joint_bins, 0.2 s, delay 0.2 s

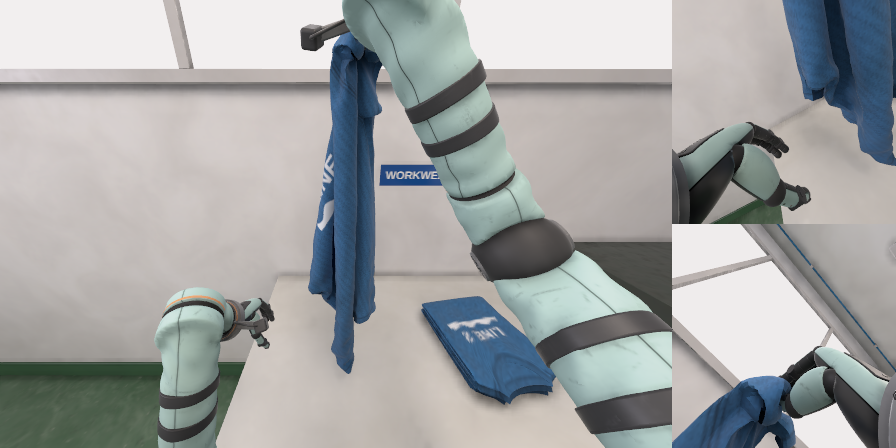R joints 104 21 -19 82 25 -96 66, 545 -42 853, 94 -1 -35, 35 -2 94, 1, tips 11 29 105, 18 42 106, 3 42 107. L joints 30 -2 2 129 60 -144 80, 453 149 316, 12 -30 -95, -99 -14 -8, 51, tips 13 -9 105, 18 -72 106, 4 -74 105. Torso joints 357. Base. Head 0 22. Camera 103 0 723, 91 0 -41, 0 -100 0

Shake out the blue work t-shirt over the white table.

136 123 126 113 119 116 135 0 128 128 128 128 128 128 128 128 128 113 140 120 136 119 164 134 187 128 128 128 128 128 128 128 128 128 128 128 128 128 128 128
